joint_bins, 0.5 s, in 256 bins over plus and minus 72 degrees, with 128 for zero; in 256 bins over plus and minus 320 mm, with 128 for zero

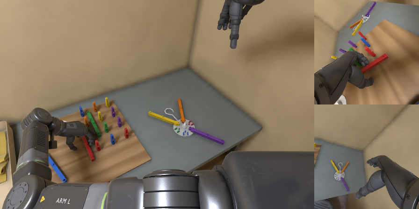R joints 126 9 -82 84 -92 98 -106, 435 45 505, -1 0 -100, 100 0 -1, 96, tips 15 -12 123, 21 106 124, 4 106 125, -13 107 122, -28 104 102. L joints 17 61 -10 60 98 -79 -86, 393 537 30, 0 0 -100, -51 86 0, 48, tips 15 -15 124, 24 -79 125, 6 -79 125, -10 -40 66, -22 -39 59. Torso joints 387. Base. Camera -97 260 741, 72 -4 -69, -2 -100 4

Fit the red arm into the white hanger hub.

128 128 128 128 128 128 128 255 128 128 128 128 128 128 128 128 128 128 128 128 128 128 128 128 127 128 127 128 128 128 33 128 123 128 128 133 128 128 133 128 128 128 128 128 128 128 128 128 128 128
